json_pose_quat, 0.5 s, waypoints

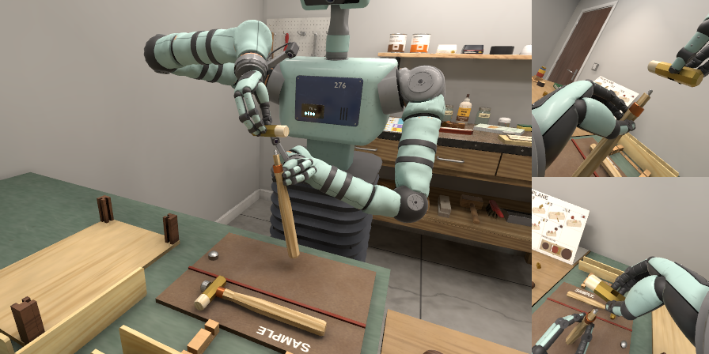R 488 -12 1148, 11 47 -88, 99 -11 6, 15, tips 12 24 104, 19 53 105, 5 51 105. L 474 23 1053, 97 -24 -7, -25 -90 -35, 10, tips 14 -29 105, 19 -52 105, 5 -50 105. Base. Camera 993 224 1260, -85 -39 -35, -42 91 3
{"right": {"position": [0.488, -0.012, 1.148], "rotation": [0.142, -0.718, -0.651, -0.203], "gripper": 0.015, "thumb": [0.012, 0.024, 0.104], "index": [0.019, 0.053, 0.105], "middle": [0.005, 0.051, 0.105]}, "left": {"position": [0.474, 0.023, 1.053], "rotation": [0.038, -0.699, 0.218, -0.679], "gripper": 0.010, "thumb": [0.014, -0.029, 0.105], "index": [0.019, -0.052, 0.105], "middle": [0.005, -0.050, 0.105]}, "base": [0.000, 0.000, 0.000]}

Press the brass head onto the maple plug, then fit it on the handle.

{"right": {"position": [0.480, 0.000, 1.126], "rotation": [0.196, -0.725, -0.616, -0.236], "gripper": 0.000, "thumb": [0.015, 0.044, 0.097], "index": [0.019, 0.043, 0.102], "middle": [0.005, 0.042, 0.100]}, "left": {"gripper": 0.000, "thumb": [0.016, -0.053, 0.094], "index": [0.018, -0.041, 0.101], "middle": [0.004, -0.038, 0.099]}}
